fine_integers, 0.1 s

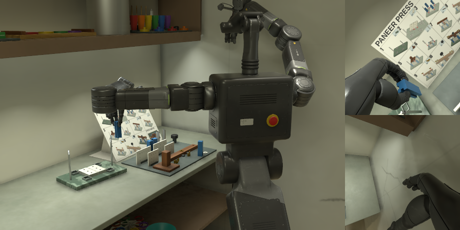R 566 -114 1407, 0 0 -100, 100 0 0, 96, tips 15 -12 123, 21 106 124, 4 106 125, -13 107 122, -28 104 102. L 421 495 1033, 0 0 -100, -89 -45 0, 18, tips 15 -31 124, 24 -64 125, 6 -65 125, -10 -42 56, -22 -42 51. Base. Camera -1399 559 1515, 96 -18 -24, -18 -98 -1
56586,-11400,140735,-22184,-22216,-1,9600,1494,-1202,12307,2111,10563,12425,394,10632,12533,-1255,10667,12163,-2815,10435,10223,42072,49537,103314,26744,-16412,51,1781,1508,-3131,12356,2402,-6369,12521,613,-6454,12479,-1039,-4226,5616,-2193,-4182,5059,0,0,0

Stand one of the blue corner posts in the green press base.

56541,-11397,140759,-22190,-22223,-2,9600,1492,-1200,12307,2112,10562,12425,393,10631,12533,-1256,10666,12164,-2816,10434,10224,39548,55544,99900,27556,-15065,6,315,1694,-4940,11730,2215,-5434,12219,578,-5552,12081,-1013,-4208,5638,-2156,-4181,5050,8,2,0
